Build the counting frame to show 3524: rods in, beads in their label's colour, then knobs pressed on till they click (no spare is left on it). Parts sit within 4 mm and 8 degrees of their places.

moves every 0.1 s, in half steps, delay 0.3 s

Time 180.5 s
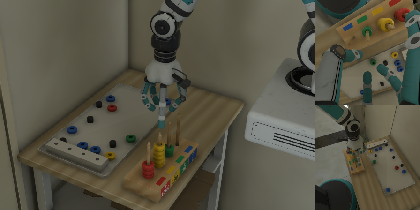C532 R509680542499600499405500531040t500472646i602467637m517523646r483523645l399467639e566536522

R510530609502482500500
R508534606502484500500i503499498
R508538604502484500500
R509544602502482500500
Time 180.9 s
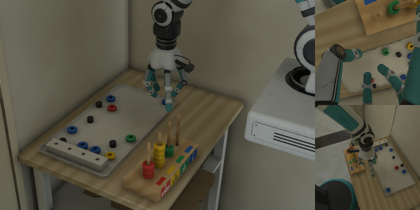C532 R511684566500600499402500517043t500470647i611464631m518524647r483524646l388464630e562541534

R509548601502482500500
R507552598502482500500
R508556594502482500500
R507564586502484500500
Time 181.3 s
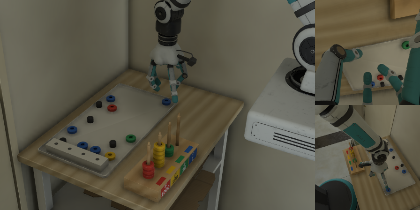C532 R512692586500600499400500506043t500470647i613463629m518524647r483524646l387464629e559548545

R505566574502484500500
R505560549502488500500
R502548527502492500500
R500526510502496500500
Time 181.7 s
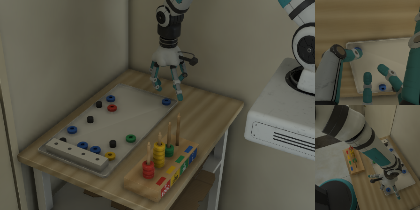C532 R514706608500600499400500491043t500470647i613463629m518524647r483524646l387464629e555565562

hold
hold
hold
R502500498
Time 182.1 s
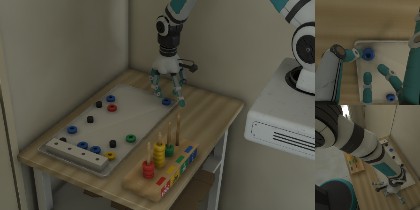C532 R514715614500600499401500486043t500470647i613463629m518524647r483524646l387464629e554571566

hold
R500510498t500501500m499499500r500499500
R500528500
R500540500
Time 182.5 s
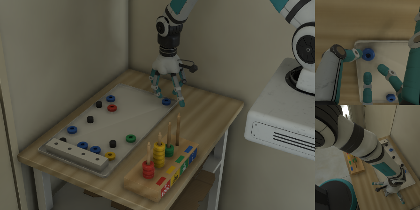C532 R514715614500600500401500486043t500470647i613463629m518524647r483524646l387464629e554571566

R502534498
R500520498
R500510498
R502506498
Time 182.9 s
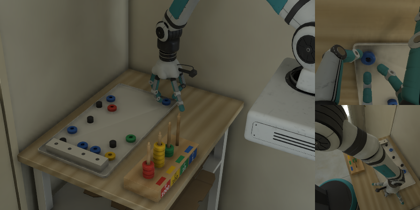C532 R514721614500600500401500486041t500471647i613463629m517523647r483523646l387464629e552576568

hold
hold
Rt500504500m498497500r502498500
Rt500505500m497496500r503497500
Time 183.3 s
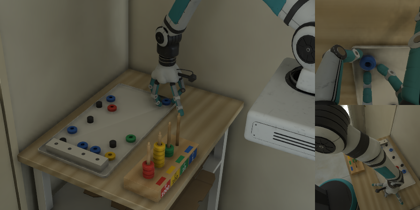C532 R514724614500600500401500486041t500472647i613463629m517523647r483523646l387464629e551578569

Rt500505500m497496500r503497500
Rt500504500m497496500r503497500
Rr502496500
Rt500506497m497496498r502496498l501500501
Rt500512494i497501503m494492495r505492495l505501504
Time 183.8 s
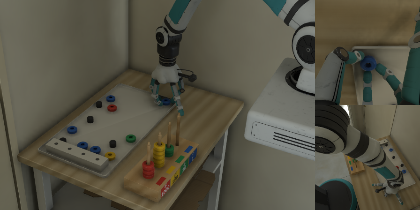C532 R514724614500600500401500486031t500477647i613463629m514519647r486520646l387464629e551578569

Rt500516491i493502506m492488493r508490493l506502505
Ri493502506l506502505
Ri493502505l506502505
R503488494500502500500t500514493i494502505l506502505
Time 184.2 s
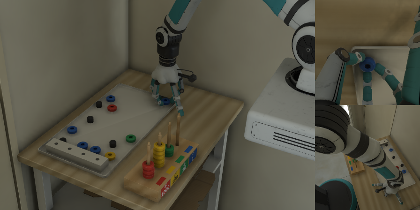C532 R514724614500600500401500486027t500480646i610464632m512517646r487518645l391465633e551578569

R502472484500506500500i494502504l506502504
R503454464500514502500i494502504l506502504
R507444442500524500500l506502504
R509440427500530500500i495502503m492489493l507502504
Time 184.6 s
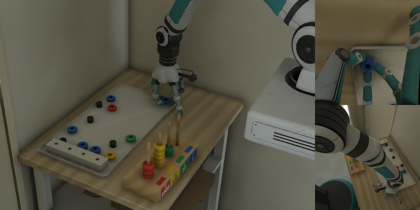C532 R514723613500600500401500487026t500480646i603466638m513517646r487518645l397467638e551577568

R511440417500530500500i495502503
R511442415500532500500
R511444413498532500500i496501502l504501502
R509444412498532500500
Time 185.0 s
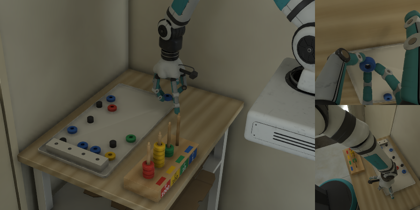C532 R516709598499600500400499508026t500480646i595469642m513517646r487518645l406469643e554561557

R510446410498532500500
R512446411498532500500i498501501l502501501
R512448411498532500500
R512448411500526500500
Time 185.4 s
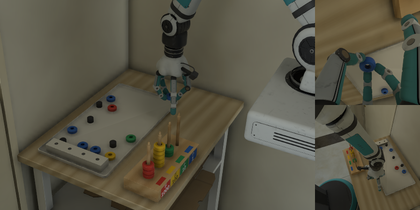C532 R517697578500600500405499532026t500480646i592470644m513517646r487518645l409470644e559548544

R512450411500514500500
R512452411498506500500i498500500m491490493r508491494
R511454413
R510464423
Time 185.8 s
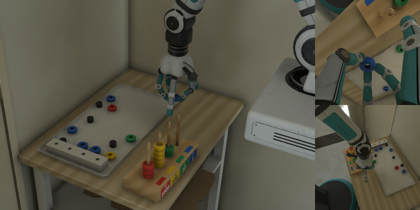C532 R519688561500600501412499548026t500480646i591471645m513517646r487518645l410471645e564540533

R510478437
R506488458
hold
R502498498
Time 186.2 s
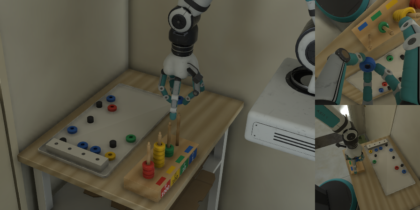C532 R521679543500600501413499550026t500480646i589471645m512517646r487518645l410471645e573533520

hold
hold
R502518502
R502536500
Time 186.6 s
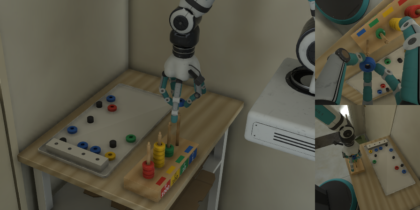C532 R522678539500600500413500550026t500480646i589471645m512517646r487518645l410471645e575532518

R502542500
R502542500
R502552502
R502566502
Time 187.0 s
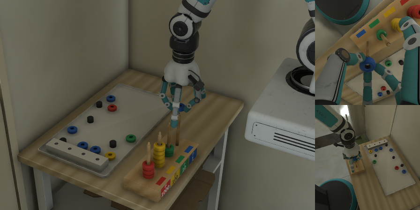C532 R522685539500600500413500550026t500480646i589471645m512517646r487518645l410471645e570534520

R502578500
R502582500
R502570500
R504548501
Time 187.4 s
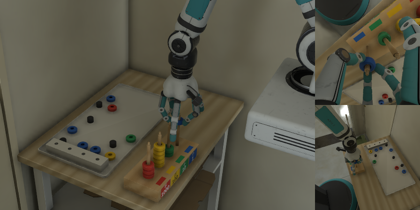C532 R522699539500600500413500550026t500480646i589471645m512517646r487518645l410471645e557542525

R504522501
hold
hold
hold
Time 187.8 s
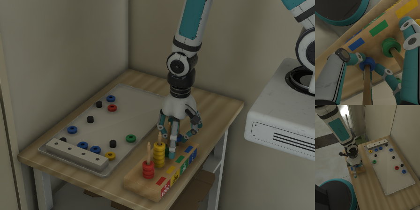C532 R522710539500600500413500550026t500480646i589471645m512517646r487518645l410471645e548549529

R502500502t500510495m493492495r506493496
R502502502t500504499m498497499r502498499
Rt500499500m500501500r500501500
R502494500
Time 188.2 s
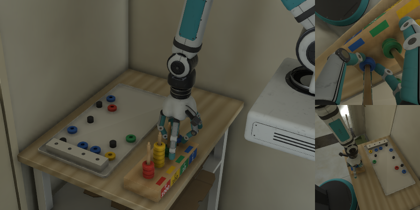C532 R522710540500600500413500550026t500480646i589471645m512517646r487518645l410471645e547550529

R502472500m500501499r500501499
R502446500t500499499r500501499
R504418501t500496500i503499499m502502500r498503500l497499499
R502400502t500495500m503503500r497503500
